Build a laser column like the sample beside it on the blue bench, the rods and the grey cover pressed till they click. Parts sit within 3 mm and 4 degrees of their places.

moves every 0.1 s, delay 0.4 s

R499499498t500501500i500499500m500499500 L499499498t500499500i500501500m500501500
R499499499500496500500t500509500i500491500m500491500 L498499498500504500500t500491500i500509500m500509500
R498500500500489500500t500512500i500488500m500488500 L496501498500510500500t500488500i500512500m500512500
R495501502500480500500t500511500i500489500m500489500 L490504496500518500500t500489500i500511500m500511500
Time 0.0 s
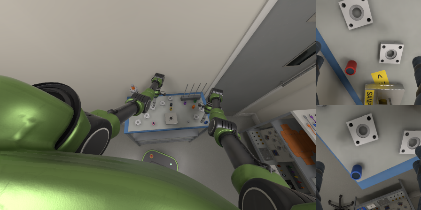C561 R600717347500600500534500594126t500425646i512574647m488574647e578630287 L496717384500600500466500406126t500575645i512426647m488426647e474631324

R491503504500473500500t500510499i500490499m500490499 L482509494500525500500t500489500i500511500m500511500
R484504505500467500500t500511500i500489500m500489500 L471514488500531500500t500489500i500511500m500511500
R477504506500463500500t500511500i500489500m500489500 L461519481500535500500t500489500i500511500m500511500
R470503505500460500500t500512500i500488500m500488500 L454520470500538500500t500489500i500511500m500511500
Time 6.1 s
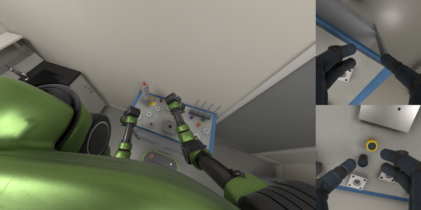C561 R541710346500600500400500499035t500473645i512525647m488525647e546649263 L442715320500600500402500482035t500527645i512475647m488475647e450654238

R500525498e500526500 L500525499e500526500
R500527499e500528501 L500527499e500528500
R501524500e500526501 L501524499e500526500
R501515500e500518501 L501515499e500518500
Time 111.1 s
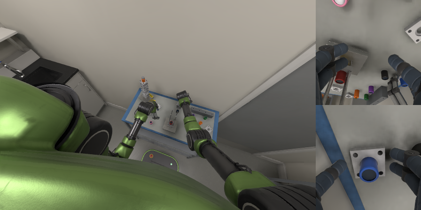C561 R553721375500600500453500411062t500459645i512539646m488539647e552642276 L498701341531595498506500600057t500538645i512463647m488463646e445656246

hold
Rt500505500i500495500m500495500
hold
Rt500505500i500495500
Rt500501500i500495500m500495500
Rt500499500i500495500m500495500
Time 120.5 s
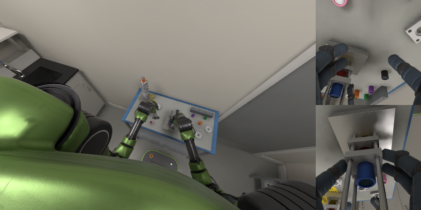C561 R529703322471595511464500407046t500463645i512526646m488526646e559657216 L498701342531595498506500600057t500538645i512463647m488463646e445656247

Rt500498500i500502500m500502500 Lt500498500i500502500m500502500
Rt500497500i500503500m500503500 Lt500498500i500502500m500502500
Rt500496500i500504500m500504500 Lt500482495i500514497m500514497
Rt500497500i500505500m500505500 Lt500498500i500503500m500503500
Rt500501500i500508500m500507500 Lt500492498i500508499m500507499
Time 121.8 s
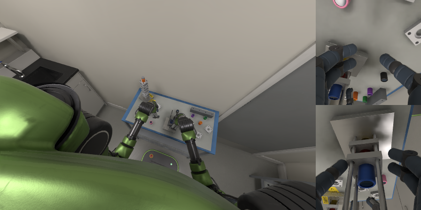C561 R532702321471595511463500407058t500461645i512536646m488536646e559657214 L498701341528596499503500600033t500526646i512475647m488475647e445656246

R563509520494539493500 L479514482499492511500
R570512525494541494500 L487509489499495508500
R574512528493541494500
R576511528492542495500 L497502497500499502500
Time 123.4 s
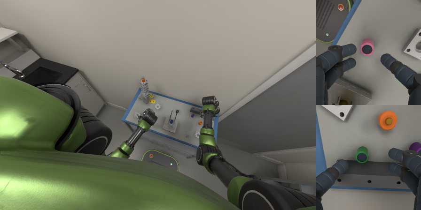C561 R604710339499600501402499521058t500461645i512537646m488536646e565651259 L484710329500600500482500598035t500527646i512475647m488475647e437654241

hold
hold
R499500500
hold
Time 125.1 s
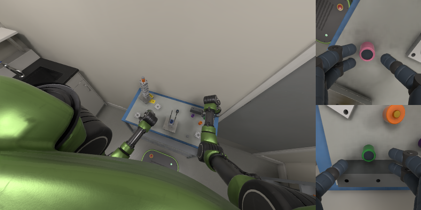C561 R606711340500600500403500525058t500461645i512537646m488536646e566650261 L484716329500600500482500598035t500527646i512475647m488475647e437654242

hold
hold
Lt500495500i500505500m500506500
hold
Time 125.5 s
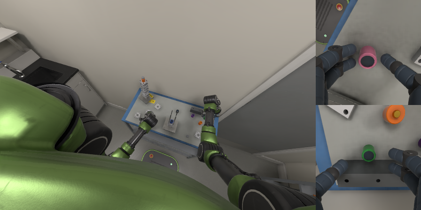C561 R606711340500600500403500525058t500461645i512537646m488536646e566650261 L484721329500600500482500598035t500527646i512475647m488475647e438654242

Lt500495500i500505500m500506500
Lt500494500i500505500m500506500
Lt500495500i500505500
Lt500497499i500502499m500503499
Lt500495498i500503499m500505498
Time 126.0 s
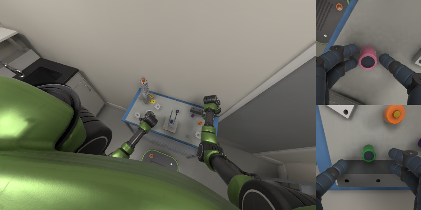C561 R606711340500600500403500525058t500461645i512537646m488536646e566650261 L484721329500600500482500598028t500523646i512478647m488478647e438654242

Lt500493497i500505498m500507497
L500496500500499500500m500506498
L500490500500496500500t500493498m500507498
L498486501500491499500
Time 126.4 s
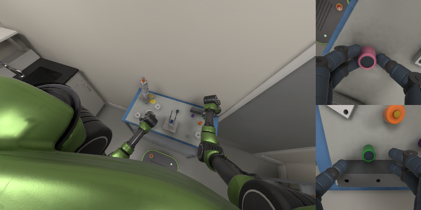C561 R606711340500600500403500525058t500461645i512537646m488536646e566650261 L484721329500600500482500598019t500519646i512482647m488482647e438654242

L495487502500484500500
L489491506500476500500
L482494510500470500500t500495498m500506498
L474495515500465500500i500503499m500505498
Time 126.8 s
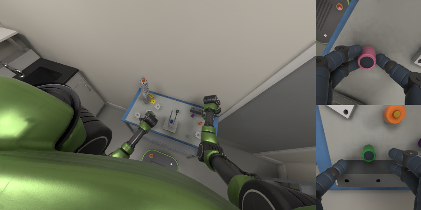C561 R606711340500600500403500525058t500461645i512537646m488536646e566650261 L484720329500600500481500598017t500518645i512483646m488483646e438654242

L468494518500463500500
L464493521500462500500
L462491522500461501500
L461491522500462501500t500494498i500504499m500507498
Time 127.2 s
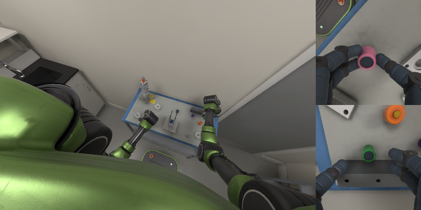C561 R606711340500600500403500525058t500461645i512537646m488536646e566650261 L481717331500600500460500592017t500518645i512483646m488483647e439655244

L461490522500463501500t500493498i500505499m500508498
L463492520500465501500
L467494517500469501500
L473496513500474501500
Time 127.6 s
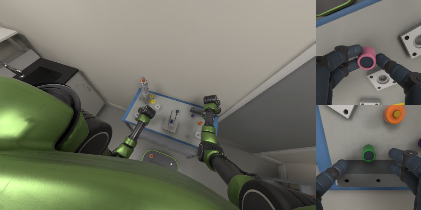C561 R606711340500600500403500525058t500461645i512537646m488536646e566650261 L472715336501600500429501571017t500518645i512483646m488483646e445656248

L478498510500479501500t500494498i500504499m500506498
L484499507500485501500t500495499i500503499m500505498
hold
hold
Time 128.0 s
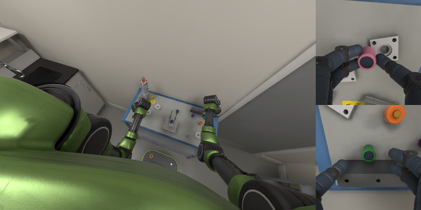C561 R606711340500600500403500525058t500461645i512537646m488536646e566650261 L458712344501600500405501532017t500518645i512483646m488483647e450657255

hold
hold
hold
hold
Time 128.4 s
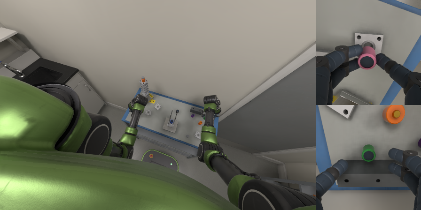C561 R606711340500600500403500525058t500461645i512537646m488536646e566650261 L452712347500600500401500513017t500518645i512483646m488483647e452657260

hold
hold
L501499499
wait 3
L500505499
L499511499
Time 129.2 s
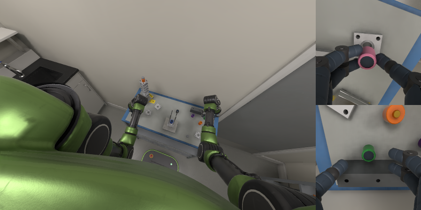C561 R606711340500600500403500525058t500461645i512537646m488536646e566650261 L452712347500600500401500512017t500518645i512483646m488483646e452657260

L499515498
L499515498
L500513499
L500511499
L500507499
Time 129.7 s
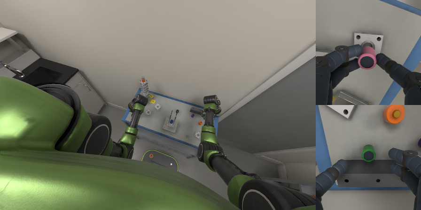C561 R606711340500600500403500525058t500461645i512537646m488536646e566650261 L452713347500600500401500513017t500518645i512483646m488483646e452657260

hold
hold
hold
Lt500496499i500502500m500504499
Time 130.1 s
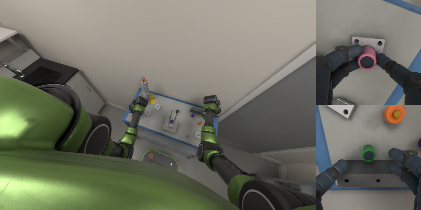C561 R606710340500600500403500525058t500461645i512537646m488536646e566650261 L452718347500600500401500512017t500518645i512483646m488483646e452657260

Lt500499500i500501500m500501500
Lt500501500i500499500m500499500
L500500499t500502500i500498500m500498500
Lt500503500i500496500m500497500
Lt500504500i500495500m500496500
Lt500511500i500488500m500488500
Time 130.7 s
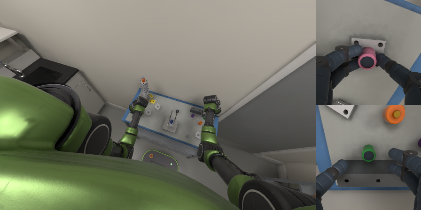C561 R606711340500600500403500525058t500461645i512537646m488536646e566650261 L452719347500600500401500512018t500518646i512483646m488483647e452657260

Lt500518500i500482500m500481500
Li500484500
hold
hold
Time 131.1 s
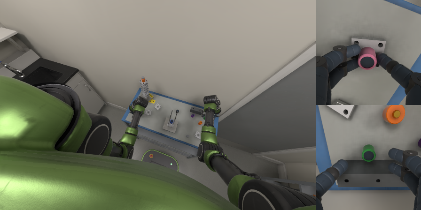C561 R606711340500600500403500525058t500461645i512537646m488536646e566650261 L452719347500600500401500512024t500522646i512480646m488480647e452657260

Lt500502500
L500501499
L500507496500499499500
L500513493
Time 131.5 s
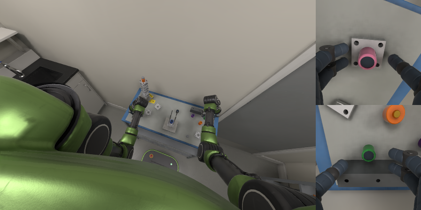C561 R606711340500600500403500525058t500461645i512537646m488536646e566650261 L452719347500600500401500512056t500538646i512464647m488464647e452657260

L500512493
hold
hold
hold
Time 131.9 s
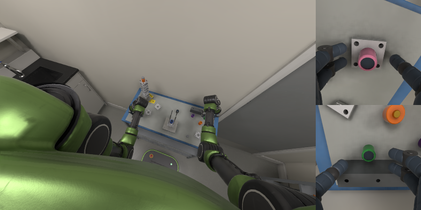C561 R606711340500600500403500525058t500461645i512537646m488536646e566650261 L452720347500600500401500512061t500540646i512461647m488461647e452657260

Lt500495500i500505500m500505500
hold
L500501499i500505500
Lt500495500i500505500m500505500
Lt500495500i500505500m500505500
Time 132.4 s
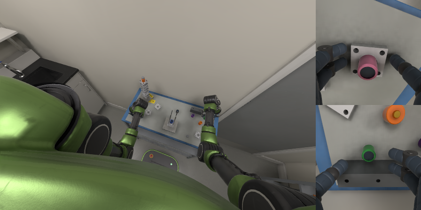C561 R606711340500600500403500525058t500461645i512537646m488536646e566650261 L452723346500600500401500512062t500540646i512461647m488462647e452657259

Lt500495500i500505500m500505500
Lt500495500i500505500m500505500
Lt500499500i500501500m500505500
Lm500501500
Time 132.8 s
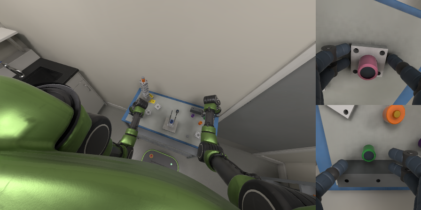C561 R606711340500600500403500525058t500461645i512537646m488536646e566650261 L452723346500600500401500512052t500536646i512467647m488466647e452657259

Lt500495499i500503499m500502499
Lt500491498i500506499m500505499
Lt500489498i500507499m500506499
L500497499500501500500t500491498
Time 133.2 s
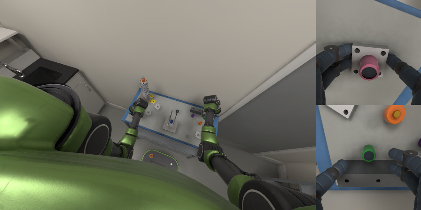C561 R606711340500600500403500525058t500461645i512537646m488536646e566650261 L452723346500600500401500512047t500534646i512470647m488469647e452657260

L500491499500503500500t500491498i500507499m500507499
L502486499501507500500
L504484498501513500500
L509483497500519500500
L515481495500524500500
L522476493500527500500
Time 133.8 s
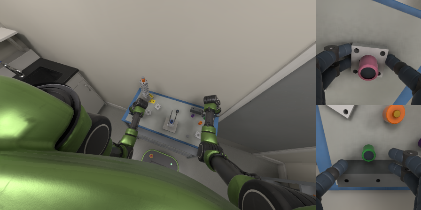C561 R606710340500600500403500525058t500461645i512537646m488536646e566650261 L453721345500600500401500513045t500532645i512470647m488469647e452657259

L529471491500528500500
L533467488500529500500
L537463487500529500500
L539459485500529500500
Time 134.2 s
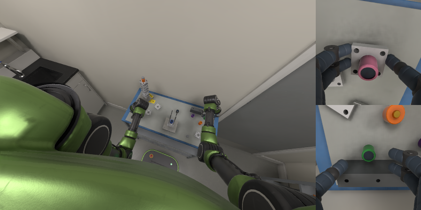C561 R606710340500600500403500525058t500461645i512537646m488536646e566650261 L456716345500600500406500534045t500532645i512470647m488469647e451657256

L541456484500529499500
L542452484500529499500
L543450484500529499500
L543447484500529500500
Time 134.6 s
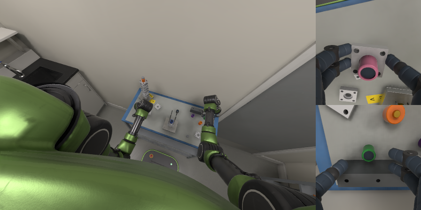C561 R606711340500600500403500525058t500461645i512537646m488536646e566650261 L467705341500600500422500562045t500532645i512470647m488469647e448657251

L543444484500529500500
L544443485500529499500
L544442486499529499500
L545443487499529499500
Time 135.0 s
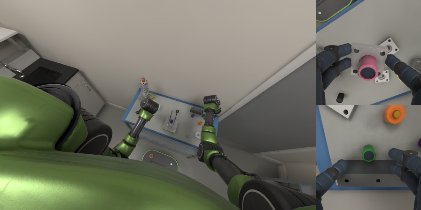C561 R606710340500600500403500525058t500461645i512537646m488536646e566650261 L481690337500600500446500584045t500532645i512470647m488469647e445656251

L546444488499529500500
L548448488500529500500
L549454487500529500500
L548464486500527499500
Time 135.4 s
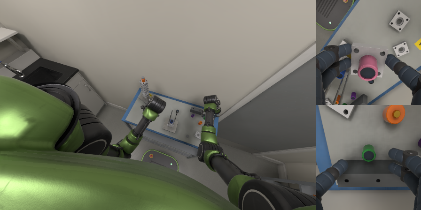C561 R606711340500600500403500525058t500461645i512537646m488536646e566650261 L493674333500600501472499596045t500532645i512470647m488469647e448657257

L546474486500524499500
L541485486499520499500
L535493487499517500500
L525498490500512500500
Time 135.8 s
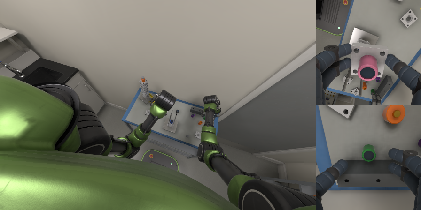C561 R606711340500600500403500525058t500461645i512537646m488536646e566650261 L511655329499600500508500600045t500532645i512470647m488469647e459657268

L514500493
hold
hold
L499500499
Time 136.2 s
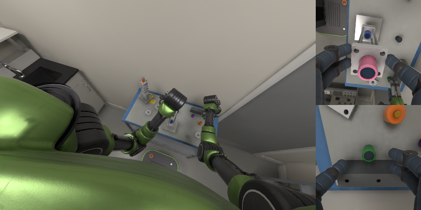C561 R606711340500600500403500525058t500461645i512537646m488536646e566650261 L523650325500600500529500596045t500532645i512470647m488469647e468656273

hold
hold
hold
hold
L498499499
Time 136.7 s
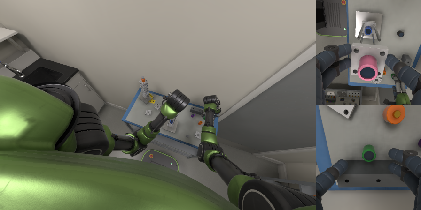C561 R606711340500600500403500525058t500461645i512537646m488536646e566650261 L526651324500600500535500594045t500532645i512470647m488469647e469655273

hold
Lt500492499i500508498
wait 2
L498505500
L496510500500499500500
L496513500
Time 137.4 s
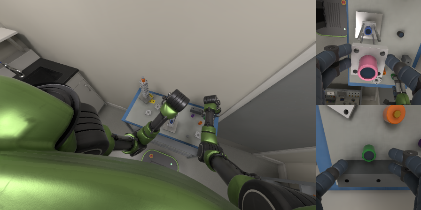C561 R606711340500600500403500525058t500461645i512537646m488536646e566650261 L526651324500600500534500594045t500532645i512470646m488469647e469655273

L496514500
L497512500500499499500
L498511499
L499510499
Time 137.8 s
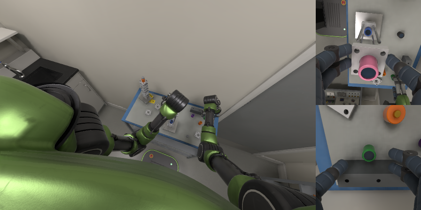C561 R606711340500600500403499525058t500461645i512537646m488536646e566650261 L526653324500600500534500594045t500533645i512470646m488470647e468656272

L499509499500499500500
hold
hold
hold
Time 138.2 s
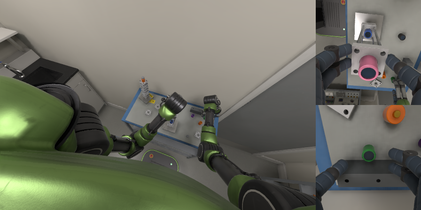C561 R606711340500600500403500525058t500461645i512537646m488536646e566650261 L525657324500600500533500594045t500533645i512470646m488470647e464656270

hold
L499506499
L499512499
L499520499
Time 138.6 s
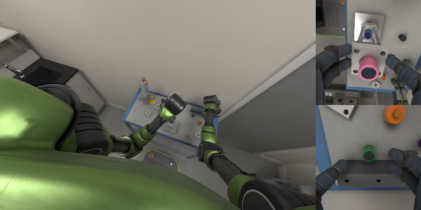C561 R606711340500600500403500525058t500461645i512537646m488536646e566650261 L525659324500600500532500595045t500533645i512470646m488470647e463657270

L499524499
L499526499500500499500
L499525499499500497500
L498520500498500492500
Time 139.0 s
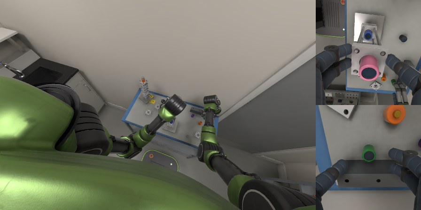C561 R606711340500600500403500525058t500461645i512537646m488536646e566650261 L525661324500600500532500595045t500533645i512470646m488470647e462657269

L497514500496500487500
L496509500494500481500
L496505500492500477500
L495503500491500474500
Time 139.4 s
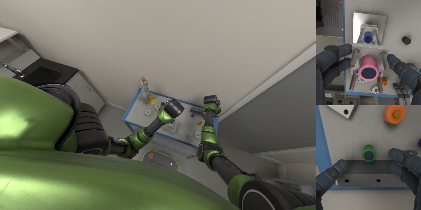C561 R606711340500600500403500525058t500461645i512537646m488536646e566650261 L525669324501600500532500595045t500533645i512470646m488470647e458657266

L496502500491500474500
L497501500493500480500
L498500500497500490500
L500499499501500502500
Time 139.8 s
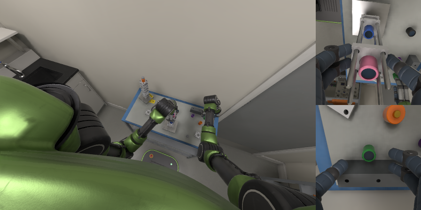C561 R606711340500600500403499525058t500461645i512537646m488536646e566650261 L525673324522597492532500595045t500533645i512470646m488470647e451657261

L501499498504500511500
L502500498505500512500
L501502499503500509500
L500507499
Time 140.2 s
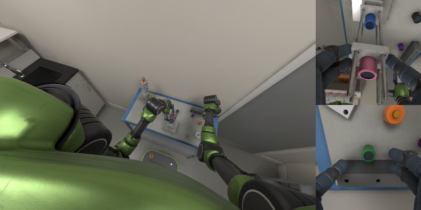C561 R606710340500600500403500525058t500461645i512537646m488536646e566650261 L524673325541590486533500595045t500533645i512470646m488470647e446657254

L499513499i500510498m500501499
L499519499
L499525499
L499532499
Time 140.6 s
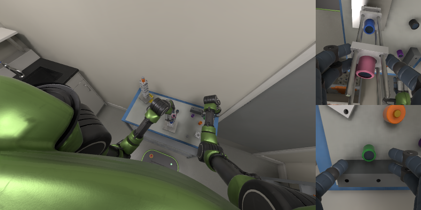C561 R606711340500600500403500525058t500461645i512537646m488536646e566650261 L524674324530595490532500595043t500532645i512469646m488474646e447657257

L499538499
L499536499
L499531499
L499523499
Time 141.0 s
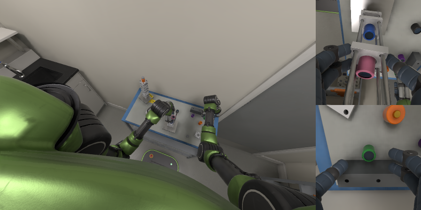C561 R606711340500600500403500525058t500461645i512537646m488536646e566650261 L525680324529595489532501595043t500532645i512469646m488474645e446657256

L499517499
L499510499
hold
hold
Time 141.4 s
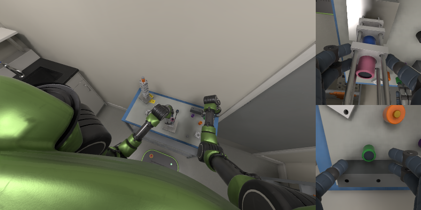C561 R606711340500600500403500525058t500461645i512537646m488536646e566650261 L525691324529595489532501595043t500532645i512469646m488474645e443657253

hold
Lt500495499i500508498m500501501
Lt500498500i500503500
Lt500501500i500499500m500499500
